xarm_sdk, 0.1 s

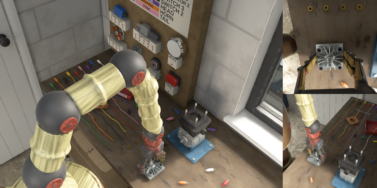R 406 -232 22, 0 0 -100, 86 -51 0, 91. Base. Camera -320 -410 1306, 65 21 -73, 32 -95 2
arm.set_servo_cartesian([406.0, -232.0, 21.9, 179.8, -0.1, 59.1])
arm.set_gripper_position(589)
base.move(0.0, 0.0, 0.0)

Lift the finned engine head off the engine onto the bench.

arm.set_servo_cartesian([405.9, -232.4, 22.3, 179.8, -0.1, 59.0])
arm.set_gripper_position(530)
base.move(0.1, 0.0, 0.0)
